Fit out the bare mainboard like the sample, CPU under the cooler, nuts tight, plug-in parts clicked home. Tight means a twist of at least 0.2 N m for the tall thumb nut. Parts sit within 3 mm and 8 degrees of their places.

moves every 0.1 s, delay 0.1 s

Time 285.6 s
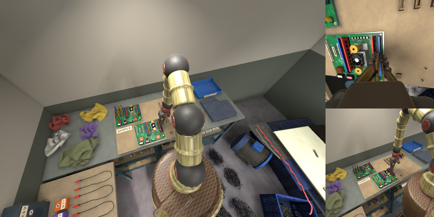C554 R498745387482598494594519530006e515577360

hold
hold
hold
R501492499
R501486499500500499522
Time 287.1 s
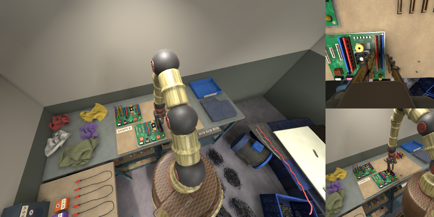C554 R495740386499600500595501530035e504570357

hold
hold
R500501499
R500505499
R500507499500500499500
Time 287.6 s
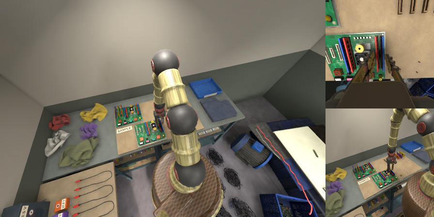C554 R495741386499600500595501530035e505571357

R500506499
R499502499
hold
Re498502507
R500499498
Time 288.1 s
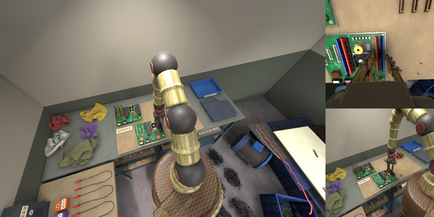C554 R495743386500600500595500530035e504573359

R500499499500500500486
R500499499
hold
hold
hold
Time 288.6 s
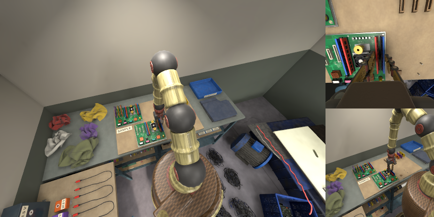C554 R495743386500600499595500530030e503573359

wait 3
R500498498500500500504
hold
R501493500
R503484502
R510478512501500500494
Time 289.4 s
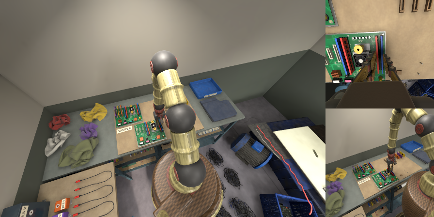C554 R495743386500600499595500530025e503573359

R521478526
R531483538
R535489544
R536493545500500500500
R536494545
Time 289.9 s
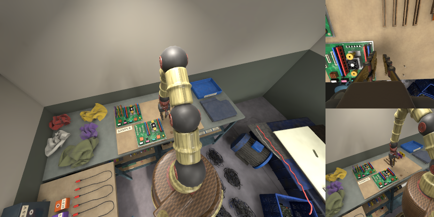C554 R506734401500600500595500530019e514569360

R536493544
R536494543
R536493543
R536494543
R535494544
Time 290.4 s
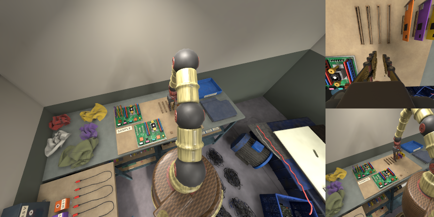C554 R525732424499600499595501530019e527575366

R535494544
R533495541
R530496537
R525498530
R522499527
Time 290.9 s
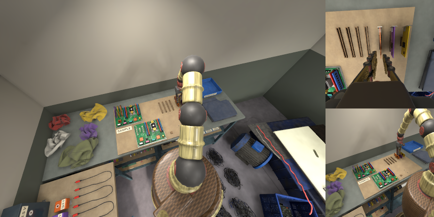C554 R542730446500600499595501530019e537586372

R517502521
R513506515
R507505508
R503502502
hold
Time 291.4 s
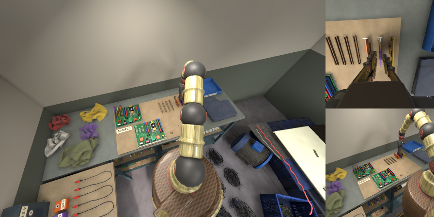C554 R551733457500600499595500530019e541596376

hold
hold
hold
R500505499
R499511499
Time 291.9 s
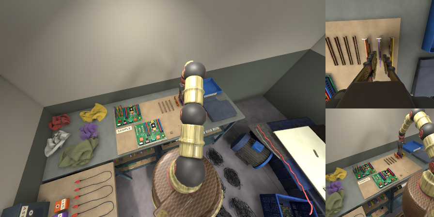C554 R551733457500600500595500530019e541597376

R499515498
R500513499
R500511499
R500509499
R500504498
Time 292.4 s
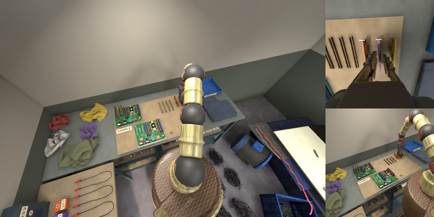C554 R551740457500600500595500530019e541601378

hold
hold
R499498498500500500481
hold
R500498499
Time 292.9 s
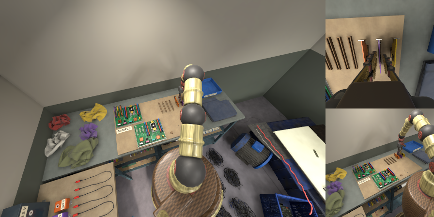C554 R551742457500600500595500530019e541602378

hold
hold
hold
hold
hold
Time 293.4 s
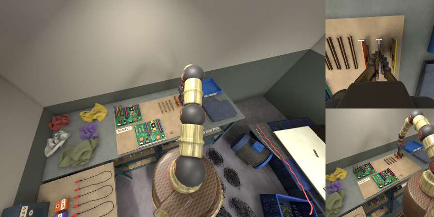C554 R551742457500600500595500530003e541603378

hold
hold
hold
hold
hold
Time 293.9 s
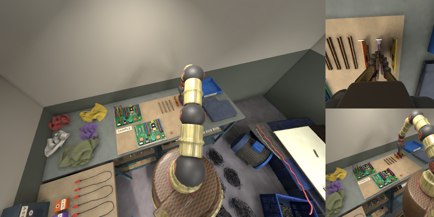C554 R551742457500600500595500530002e541603378

hold
hold
R499497498
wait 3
R500491498
R500484498
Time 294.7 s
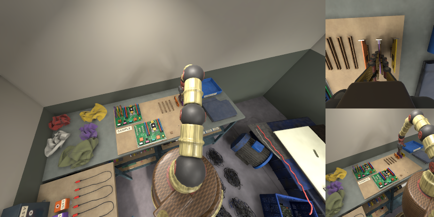C554 R551741457500600500595500530002e541602378

R498473497
R495467494
R485460488
R474462479
R464470471
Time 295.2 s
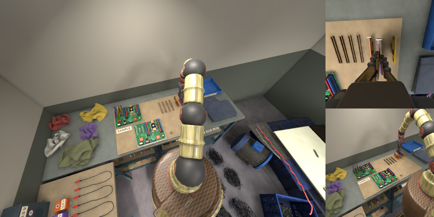C554 R546727454500600500595500530002e539591374

R458482465
R455492463
R455496463
R455498463
R455498462
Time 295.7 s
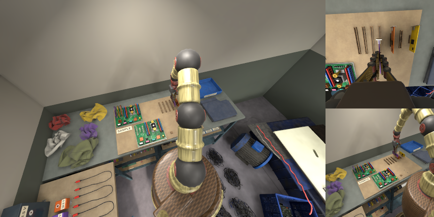C554 R525720437501600500595499530002e528575365

R454498462
R454498462
R454498463
R455498463
R455498463
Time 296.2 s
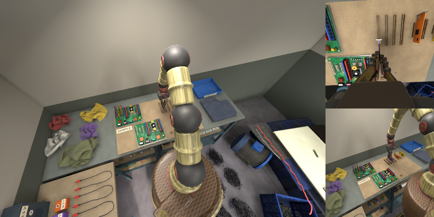C554 R501720418501600500595499530002e514567358

R455498463
R454498463
R454498463
R455498462
R455498463
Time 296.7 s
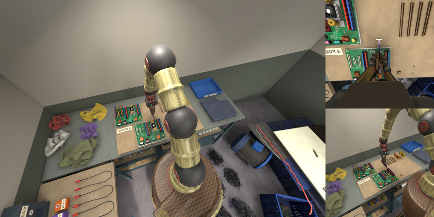C554 R478720400501600500595499530002e500562349

R454498464
R455499463
R459501466
R464504471
R471508476
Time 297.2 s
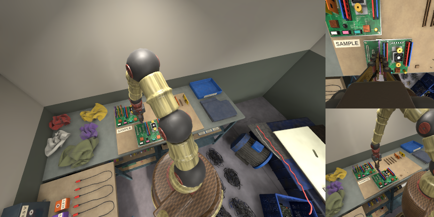C554 R456721382501600500595499530002e487560339

R476512481
R482518485
R486522488
R492522493
R497517497
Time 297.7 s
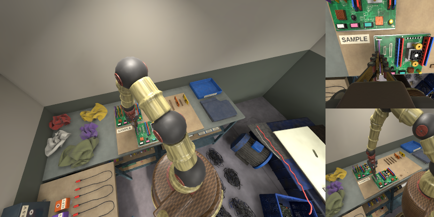C554 R444731373501600500595499530002e475568338

R501509499
hold
hold
hold
hold
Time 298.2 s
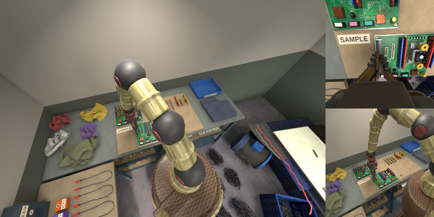C554 R444734373500600500595500530002e474570339

hold
R501499501
R502499501
R503499501
hold
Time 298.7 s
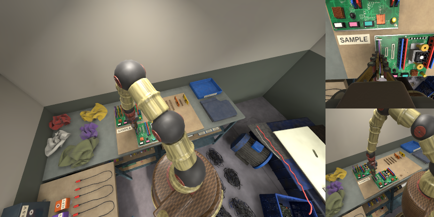C554 R444734373500600500595500530002e474570339

hold
hold
R501501499
R501503499
R502505499
R502504500
